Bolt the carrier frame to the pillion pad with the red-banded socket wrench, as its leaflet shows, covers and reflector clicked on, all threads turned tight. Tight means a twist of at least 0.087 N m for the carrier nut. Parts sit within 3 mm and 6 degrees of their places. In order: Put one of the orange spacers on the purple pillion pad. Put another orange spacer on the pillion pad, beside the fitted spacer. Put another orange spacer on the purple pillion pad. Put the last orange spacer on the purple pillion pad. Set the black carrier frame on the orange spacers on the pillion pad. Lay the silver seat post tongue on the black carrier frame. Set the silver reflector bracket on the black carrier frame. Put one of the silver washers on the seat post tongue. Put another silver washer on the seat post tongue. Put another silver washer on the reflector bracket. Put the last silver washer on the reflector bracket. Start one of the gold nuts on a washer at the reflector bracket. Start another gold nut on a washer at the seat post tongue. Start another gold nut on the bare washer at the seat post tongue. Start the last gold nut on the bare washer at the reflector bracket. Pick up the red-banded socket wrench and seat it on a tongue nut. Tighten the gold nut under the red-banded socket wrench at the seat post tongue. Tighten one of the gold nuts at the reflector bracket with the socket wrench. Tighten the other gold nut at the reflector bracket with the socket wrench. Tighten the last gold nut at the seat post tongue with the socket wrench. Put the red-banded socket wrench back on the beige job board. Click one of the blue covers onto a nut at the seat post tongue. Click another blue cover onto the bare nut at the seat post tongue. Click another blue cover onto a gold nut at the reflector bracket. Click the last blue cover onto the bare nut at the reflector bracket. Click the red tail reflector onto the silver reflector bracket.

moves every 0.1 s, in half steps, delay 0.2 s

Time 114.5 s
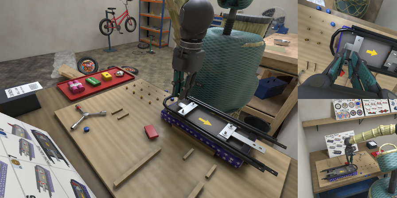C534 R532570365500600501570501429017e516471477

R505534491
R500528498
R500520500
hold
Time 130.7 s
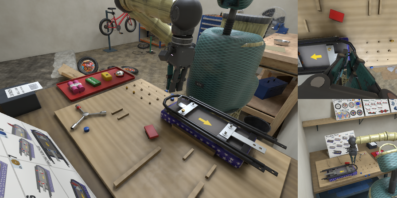C534 R528569372500600500464500593009e470507480

R572506431498524500500e559484425
R572508431500526500500e561490426
R570512433500524500500e563492428
R570512435498522500500e562494434
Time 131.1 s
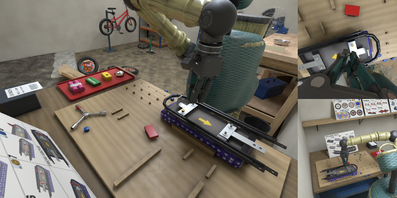C534 R544570356500600500482500598009e483503462

R563510442498522500500e556498443
R554510449498520500500e552500449
R547510454498516500500e544502458
R542510461498512500500
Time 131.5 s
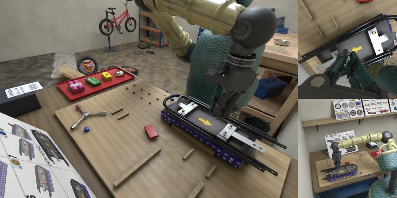C534 R559572342500600500500500600009e497502447

R532516470498510500500
R521518479498508500500
R512518489
R505516497
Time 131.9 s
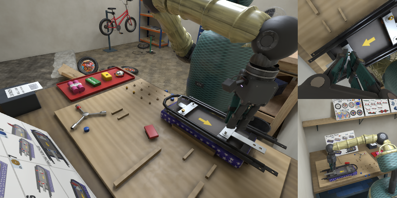C534 R567575334500600499509501600009e507502438

hold
R500502500
hold
hold
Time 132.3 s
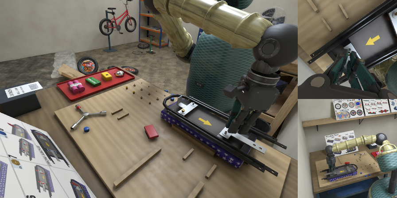C534 R568578333500600499510501600009e508503436

R494502501
R490506503
R490508503
R492508501
R496506499500508498500
R498504498500516498500e500502498
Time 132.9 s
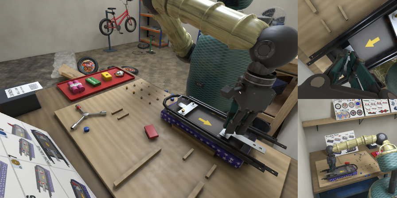C534 R567579334500600499510501600009e507504437

R498504498500516500500
R500504498500516500500
R500504498500518500500
R500504498500518500500
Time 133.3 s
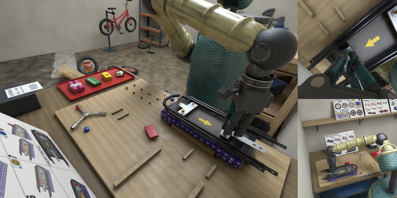C534 R566580333501600499519501598009e507504437

R501502496500524500500
R499502496500532500500e514488500
R499502496500536500500
R499502496500536500500
